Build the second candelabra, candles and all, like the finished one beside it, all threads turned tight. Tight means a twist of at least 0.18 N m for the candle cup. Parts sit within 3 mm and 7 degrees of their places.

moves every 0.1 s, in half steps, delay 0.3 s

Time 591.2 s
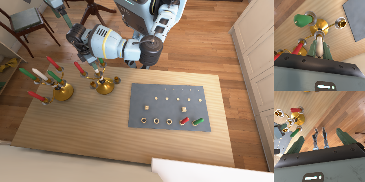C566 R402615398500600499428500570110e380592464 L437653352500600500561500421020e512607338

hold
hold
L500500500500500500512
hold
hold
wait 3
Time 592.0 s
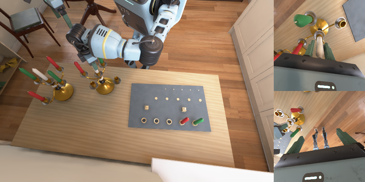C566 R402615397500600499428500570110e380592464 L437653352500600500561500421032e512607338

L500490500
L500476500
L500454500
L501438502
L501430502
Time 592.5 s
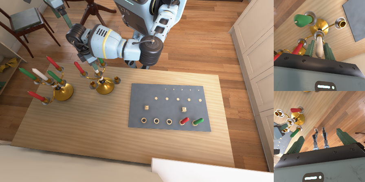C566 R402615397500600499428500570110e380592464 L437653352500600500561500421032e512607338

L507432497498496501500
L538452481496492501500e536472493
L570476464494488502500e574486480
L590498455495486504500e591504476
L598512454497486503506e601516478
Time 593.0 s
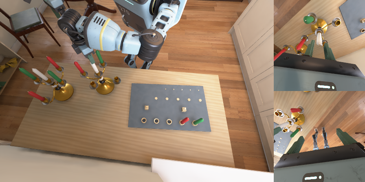C566 R402615398500600499428500570110e380592464 L437637352499600500562500421032e511599340

L598518454496486501500e606516485
L596516454494488502500
L596516454494488502500
L596516454494486502500
L598516454494486502500
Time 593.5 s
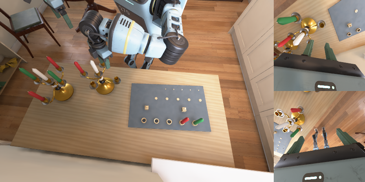C566 R402615397500600499428500570110e380592464 L460636340497600495571499430038e536600334

L597516452494488502500
L596516454496488501500
L596516454496488501500
L596516454494488502500
L596516454494488502500
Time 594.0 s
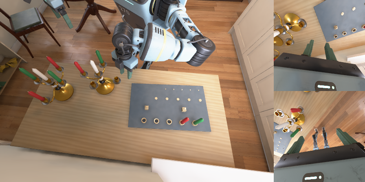C566 R402615397500600499428500570110e380592464 L489641326495599489580498440038e568607338

L598516454495486504500
L598516454495486504500
L596516454496488501500
L596516454496488501500
L596516454494486502500
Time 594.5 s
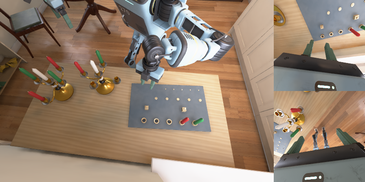C566 R402615397500600499428500570110e380592464 L516645314493598484587498450038e591610350

L599516456494486502500e548508546
L597516456494488502500e540510542
L596516454494488502500e531508535
L596514454495488504500e529506536
L596516454495486504500e522506530
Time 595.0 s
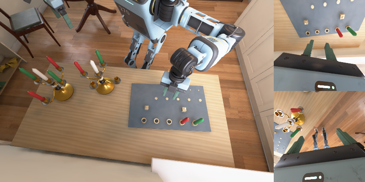C566 R402615397500600499428500570110e380593464 L540649302493598479592498460038e602611360

L596518454494486502500e518506525
L596522454494488502500
L590534457494486502500
L580552463494484502500
L558568471494486502500
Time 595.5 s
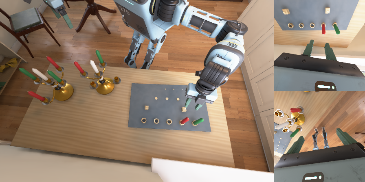C566 R402615398500600499428500570110e380593464 L566654290493596474596500472038e609613368

L536578482494488500500
L516564492494490500500e503510503
L505540496
L499518498498498501500
hold
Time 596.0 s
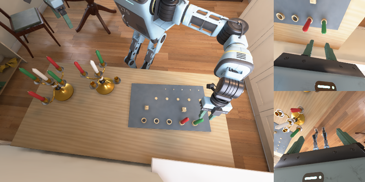C566 R402615397500600499428500570110e380592464 L585669281495595468599500484038e611613371

hold
hold
hold
L504508500
L510518503
L510536503
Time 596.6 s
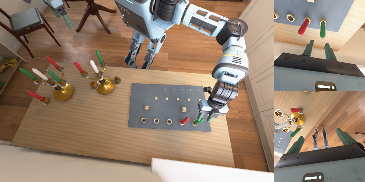C566 R402615397500600499428500570110e380592464 L585674280495594466599500487038e611615371

L504552500
L499560498
L497560499
L500550500
L500536500
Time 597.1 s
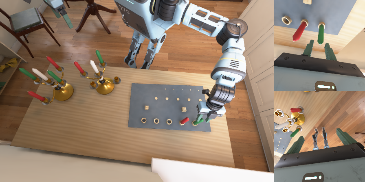C566 R402615398500600499428500570110e380592464 L587685281495594466599500487038e610615370

L500520500
L500508500
L500502500
hold
L500500500500500500477
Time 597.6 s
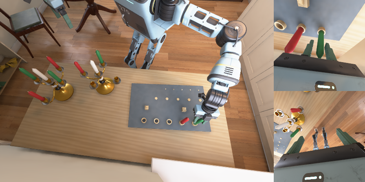C566 R402615397500600499428500570110e380592464 L587693280495594466599500487038e609615368

hold
hold
L498500501
hold
hold
hold
